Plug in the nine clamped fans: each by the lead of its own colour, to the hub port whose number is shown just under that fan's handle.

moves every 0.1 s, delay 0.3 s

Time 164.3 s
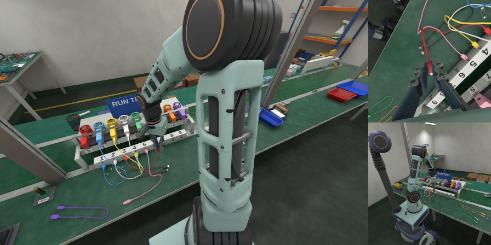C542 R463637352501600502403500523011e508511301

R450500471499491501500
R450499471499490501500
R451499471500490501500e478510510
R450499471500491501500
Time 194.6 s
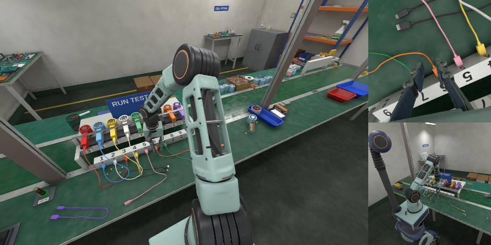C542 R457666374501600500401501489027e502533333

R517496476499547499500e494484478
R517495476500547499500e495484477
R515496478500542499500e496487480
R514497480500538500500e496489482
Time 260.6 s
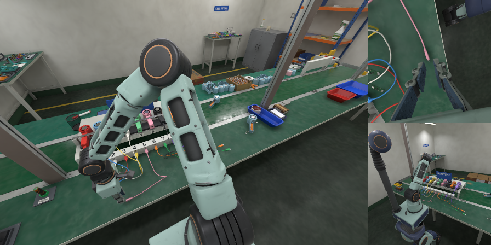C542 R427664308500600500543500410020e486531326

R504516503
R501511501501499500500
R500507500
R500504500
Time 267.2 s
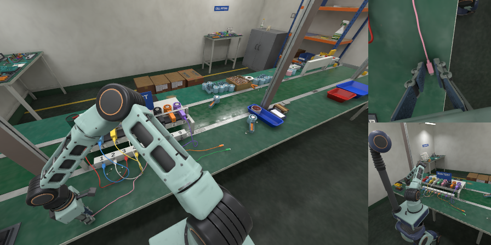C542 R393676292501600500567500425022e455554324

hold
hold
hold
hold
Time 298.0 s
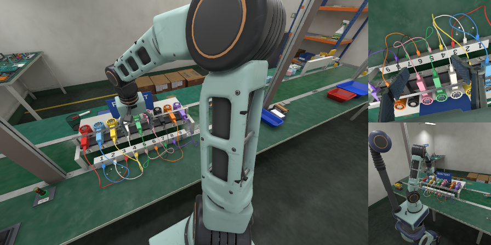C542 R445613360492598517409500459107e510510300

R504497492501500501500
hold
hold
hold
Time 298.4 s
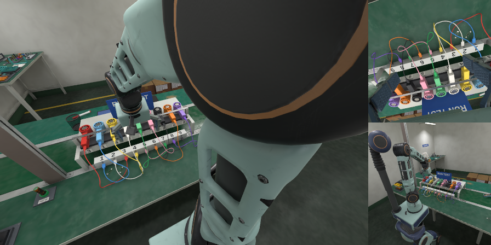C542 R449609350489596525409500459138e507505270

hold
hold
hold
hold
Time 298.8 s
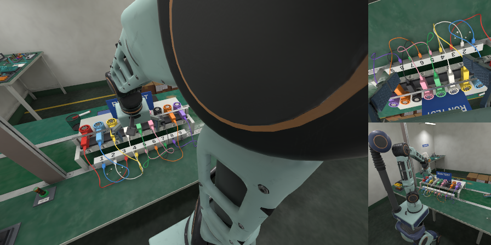C542 R449609349488596525409499459138e506505269

hold
hold
hold
hold
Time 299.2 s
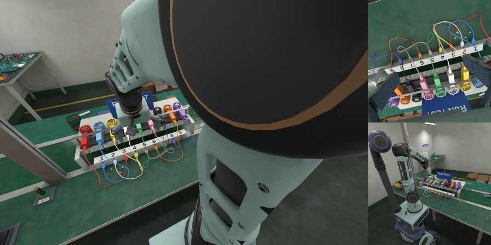C542 R449609349488596525409499459138e506505269

hold
hold
hold
hold
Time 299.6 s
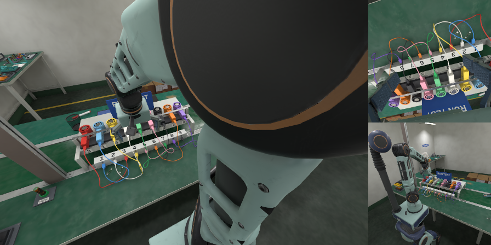C542 R449609349488596525409499459138e507505269

done
